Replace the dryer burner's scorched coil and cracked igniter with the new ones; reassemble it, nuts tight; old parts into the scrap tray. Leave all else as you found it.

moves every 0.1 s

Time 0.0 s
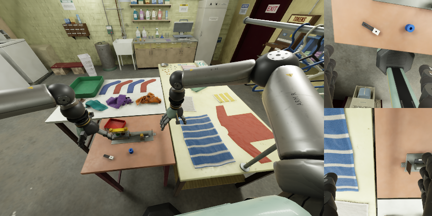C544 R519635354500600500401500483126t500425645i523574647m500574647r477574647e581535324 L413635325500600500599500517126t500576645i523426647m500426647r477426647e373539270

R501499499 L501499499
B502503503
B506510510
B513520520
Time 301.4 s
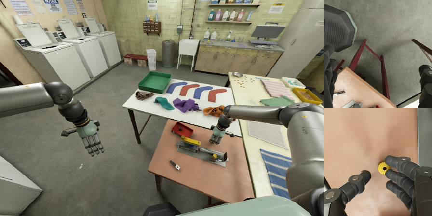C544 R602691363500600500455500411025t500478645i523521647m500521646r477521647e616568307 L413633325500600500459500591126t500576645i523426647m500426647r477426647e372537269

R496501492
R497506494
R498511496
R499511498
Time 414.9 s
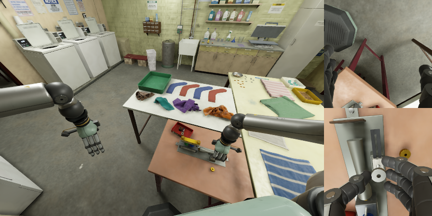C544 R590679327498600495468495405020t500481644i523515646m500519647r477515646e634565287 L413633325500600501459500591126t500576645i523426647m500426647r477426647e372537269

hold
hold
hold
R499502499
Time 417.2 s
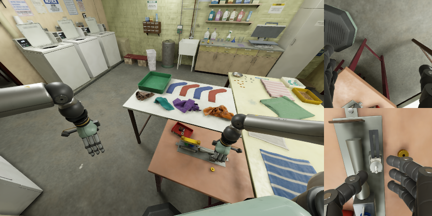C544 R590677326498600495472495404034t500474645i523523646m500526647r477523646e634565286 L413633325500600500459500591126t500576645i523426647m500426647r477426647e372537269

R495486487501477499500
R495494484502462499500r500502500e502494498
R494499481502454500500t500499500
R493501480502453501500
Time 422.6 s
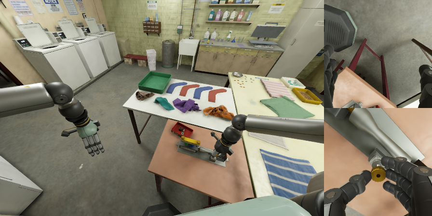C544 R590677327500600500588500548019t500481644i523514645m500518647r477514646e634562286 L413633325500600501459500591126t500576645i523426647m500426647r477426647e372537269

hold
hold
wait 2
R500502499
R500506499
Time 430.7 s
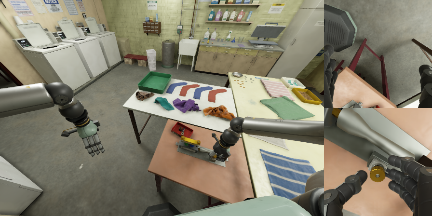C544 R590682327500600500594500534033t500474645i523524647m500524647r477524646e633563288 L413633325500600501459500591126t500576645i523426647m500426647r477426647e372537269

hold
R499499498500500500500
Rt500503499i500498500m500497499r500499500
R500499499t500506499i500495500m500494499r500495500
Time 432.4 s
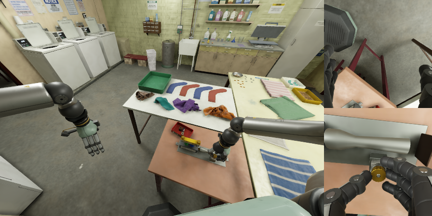C544 R590682327500600500597500475019t500482644i523512645m500518646r477513645e634564287 L413633325500600501459500591126t500576645i523426647m500426647r477426647e372537269

R501499499500554500500
R501499499500553500500i500499500m500492498
R501499499500554499500e499500502
R501499498500553499500
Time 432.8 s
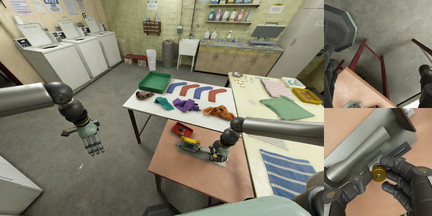C544 R590682327500600500551500414019t500482644i523512645m500519647r477512645e634565287 L413633325500600501459500591126t500576645i523426647m500426647r477426647e372537269

R501499498500555500500
R501499498500554500500
R500499498500554500500
R500499498500554500500
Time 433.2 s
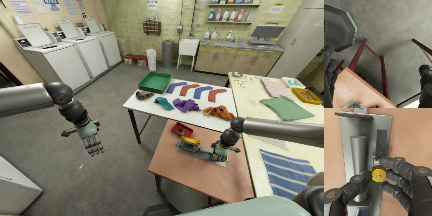C544 R590682327500600500473500404019t500482644i523511645m500519647r477512645e634567286 L413633325500600500459500591126t500576645i523426647m500426647r477426647e372537269

R500499498500554500500e499500502
R500499498500554500500
R499498499500554500500
R499499499500553500500
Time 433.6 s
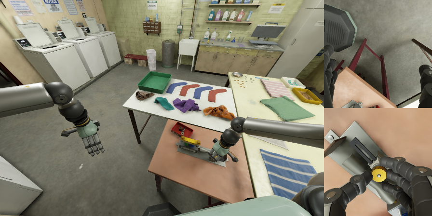C544 R590682327500600500412500453019t500483644i523511645m500519647r477512645e634567285 L413633325500600500459500591126t500576645i523426647m500426647r477426647e372537269

R499499499500553500500
R499498499500553500500
R499498499500553500500
R499499499500555500500e498500503
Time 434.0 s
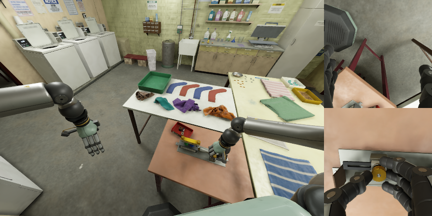C544 R590682327500600500405500530019t500483644i523511645m500519647r477512645e635568284 L413633325500600501458500591126t500576645i523426647m500426647r477426647e372537269

R499499499500554499500
R499498500500553499500
R499499500500553500500
R499499500500554500500
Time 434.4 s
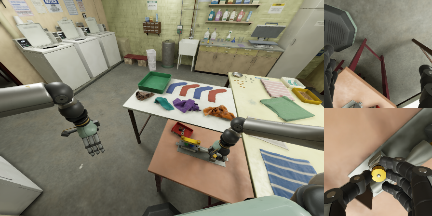C544 R590682327500600500454500589019t500482644i523511645m500519647r477512645e635569284 L413633325500600501458500591126t500576645i523426647m500426647r477426647e372537269

R500498500500555500500
R500499500500554500500
R500499500501554499500t500508498m500491497e499500502
R500498500500551499500
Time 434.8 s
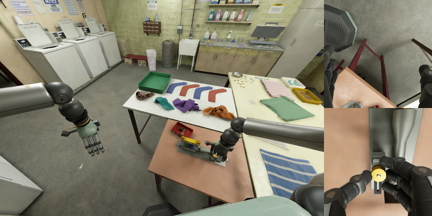C544 R590682327500600500531500595019t500482645i523511645m500518647r477512645e635570284 L413633325500600501458500591126t500576645i523426647m500426647r477426647e372537269

R500498501500531500500
R501499500t500507497i500501500m500492497
Rt500506498m500494498r500501501
Rt500505499i500502501r500502501
Rt500504499m500496499
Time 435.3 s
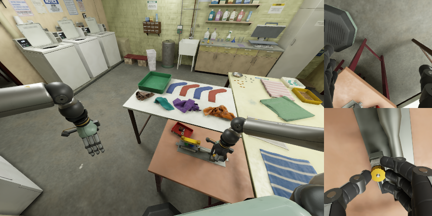C544 R590682327500600500548500588019t500481645i523513645m500518647r477513646e635570284 L413633325500600501459500591126t500576645i523426647m500426647r477426647e372537269

Rt500501500i500500501m500499500r500500499
R500499500500499500500t500500499i500499499m500501500r500499499
R500499500500498500500i500500499r500500499
R500499499500495500500t500500499m500501500r500501500
R500499499501477500500t500500499i500502500m500502500r500502500
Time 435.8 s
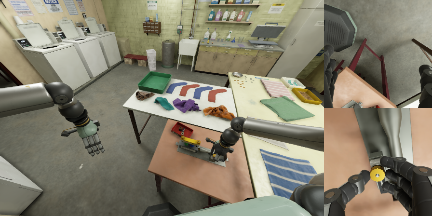C544 R590682327500600500545500589022t500479645i523513645m500519647r477513645e635570284 L413633325500600501459500591126t500576645i523426647m500426647r477426647e372537269

R500499499501458500500t500498500i500504500m500504500r500504500
R500499498500448500500t500494500i500508501m500506500r500508501
R500499498500447500500t500494500i500509501m500504500r500508501
R500499499500446500500t500496500i500507501m500502500r500506501e498496505
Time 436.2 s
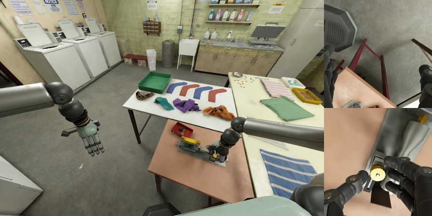C544 R590682327500600500477500597031t500475645i523519645m500524647r477520645e635570284 L413633325500600501459500591126t500576645i523426647m500426647r477426647e372537269

R499499499500447500500t500499500r500504501
R499499499500446500500i500502501
R499500498500446500500t500501500
R500499499500447500500
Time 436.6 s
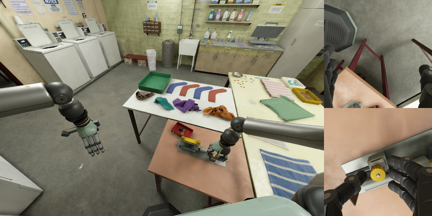C544 R590682327500600500414500551033t500474645i523523646m500524647r477523646e635568284 L413633325500600501458500591126t500576645i523426647m500426647r477426647e372537269

R500499499500447500500i500501500
R500499499501447500500e498497504
R499499499501447500500
R499499499500447500500
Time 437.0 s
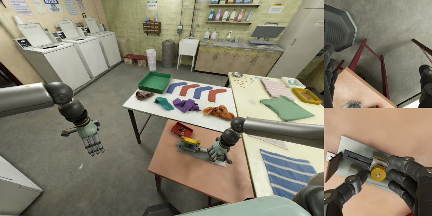C544 R590682327500600501403500475032t500474645i523524647m500524647r477523646e635567285 L413633325500600501459500591126t500576645i523426647m500426647r477426647e372537269

R500500498500447500500
R500499499500447500500
R500499499500447500500
R500499499500447500500e498495505
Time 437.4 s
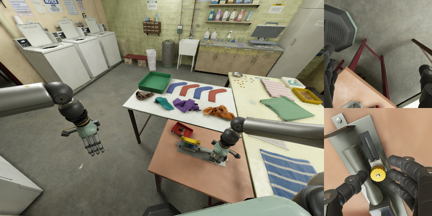C544 R590682327500600500450500413032t500474645i523524647m500524647r477523646e634567285 L413633325500600501459500591126t500576645i523426647m500426647r477426647e372537269

R500499499500447500500
R499499499501446500500
R499500499501448500500
R500499499500448500500
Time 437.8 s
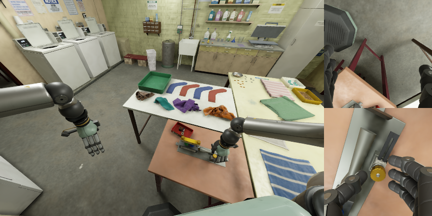C544 R590682327500600500527500404032t500474645i523524647m500524647r477523646e634566286 L413633325500600500458500591126t500576645i523426647m500426647r477426647e372537269

R500499499500447500500
R500499499500446500500e498495505
R500499499500447500500
R500499499500447500500
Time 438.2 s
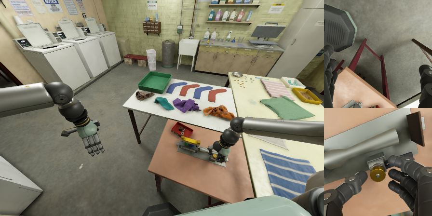C544 R590682327500600500588500452032t500474645i523524647m500524647r477523646e634564287 L413633325500600501459500591126t500576645i523426647m500426647r477426647e372537269

R499499499500447500500
R499499499501446500500
R500499498500451501500
R500499498500469500500
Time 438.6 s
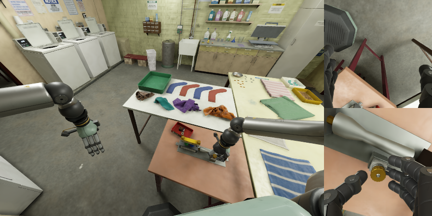C544 R590682327500600500597500526032t500474645i523524647m500524647r477523646e634564287 L413633325500600501459500591126t500576645i523426647m500426647r477426647e372537269

R500499499500488500500
hold
hold
Rt500502500i500498500m500498500r500499500
Rt500505500i500495500m500495500r500496500
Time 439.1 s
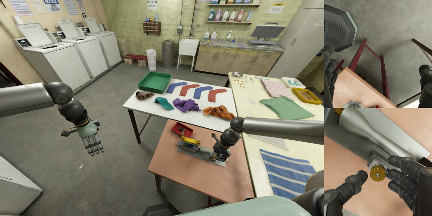C544 R590682327500600500593500536031t500475645i523523647m500523647r477523646e634564287 L413633325500600501458500591126t500576645i523426647m500426647r477426647e372537269

Rt500505500m500495500
Rt500505500i500495500m500495500r500496500
Rt500505500i500495500m500496500r500496500
Rt500503499i500499500m500498500r500499500
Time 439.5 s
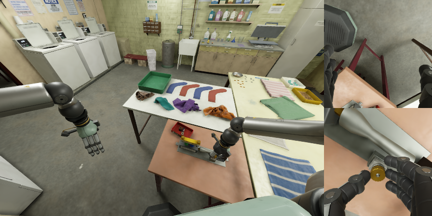C544 R590682327500600500593500536021t500480645i523518647m500518647r477518646e634564287 L413633325500600501459500591126t500576645i523426647m500426647r477426647e372537269

Rt500507497i500497499m500496498r500498499
Rt500510496i500496499m500494498r500496499
R500499499500503500500
R500499499500522500500t500509497i500497499m500493498e499499502
R500499499500542500500t500509497i500498499m500492498r500498499
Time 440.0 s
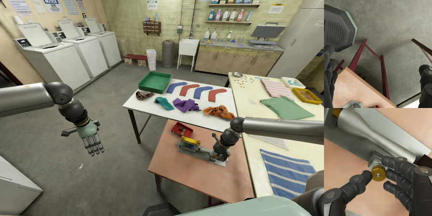C544 R590682327500600500597500523019t500482644i523514646m500518647r477514645e634564288 L413633325500600501459500591126t500576645i523426647m500426647r477426647e372537269

R501499499500552500500
R501499499500554499500
R501499499500553499500r500499500
R501499499500553500500i500499500e500501500
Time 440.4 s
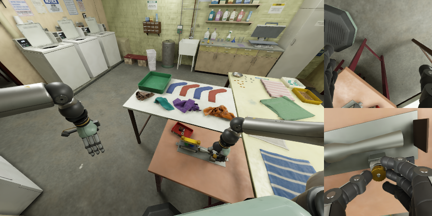C544 R590682327500600500585500447019t500482644i523513645m500518647r477513645e634565287 L413633325500600500459500591126t500576645i523426647m500426647r477426647e372537269

R501499499500553500500
R501499498500554500500m500491497
R500499498500553500500t500509497
R500499498500553500500
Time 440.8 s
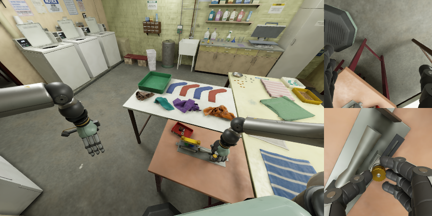C544 R590682327500600500522500402019t500482644i523512645m500518647r477513645e634566286 L413633325500600500459500591126t500576645i523426647m500426647r477426647e372537269

R500499498500553500500e498500503
R500499498500554500500
R500499498500554500500
R499499498500554500500
